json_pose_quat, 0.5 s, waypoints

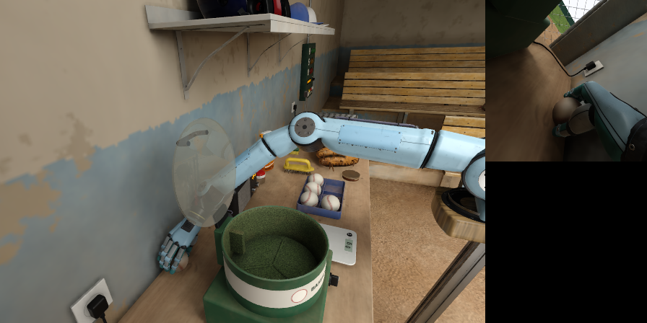R 943 154 35, 26 28 -92, -5 96 28, 69, tips 15 10 127, 21 92 128, 4 95 126, -12 98 122, -28 99 105. Camera 499 613 661, 37 -82 -43, -92 -40 -4
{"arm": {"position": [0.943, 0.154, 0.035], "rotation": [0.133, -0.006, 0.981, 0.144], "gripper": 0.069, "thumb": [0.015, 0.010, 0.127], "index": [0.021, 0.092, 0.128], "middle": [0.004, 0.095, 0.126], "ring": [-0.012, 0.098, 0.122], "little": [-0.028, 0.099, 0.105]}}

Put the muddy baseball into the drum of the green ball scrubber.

{"arm": {"position": [0.932, 0.130, 0.057], "rotation": [0.116, 0.000, 0.984, 0.134], "gripper": 0.049, "thumb": [0.017, 0.038, 0.122], "index": [0.020, 0.075, 0.128], "middle": [0.004, 0.085, 0.126], "ring": [-0.012, 0.093, 0.122], "little": [-0.027, 0.095, 0.106]}}
